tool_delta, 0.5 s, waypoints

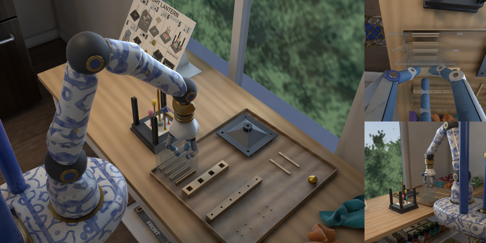R 4 996 923, 0 100 0, 98 0 20, 22, tips 0 -19 147, 17 10 147, -17 9 147. Base. Camera 1135, 0 68 73, 100 0 0

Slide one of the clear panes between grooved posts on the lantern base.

R500501506499500500496t500504500i497498500m503499500 B500500500
